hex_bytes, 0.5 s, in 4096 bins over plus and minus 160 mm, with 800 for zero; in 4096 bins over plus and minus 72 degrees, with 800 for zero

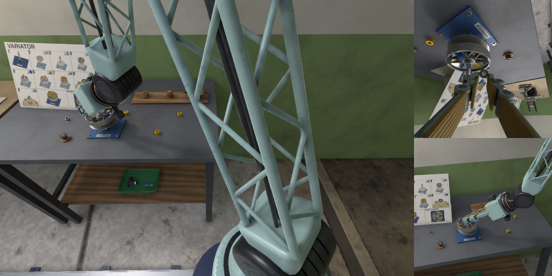R -452 455 569, -68 60 42, -60 -14 -79, 19. Base. Camera 607, 0 74 68, 100 0 0

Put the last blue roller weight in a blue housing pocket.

8398078667FC803818EBA800800800
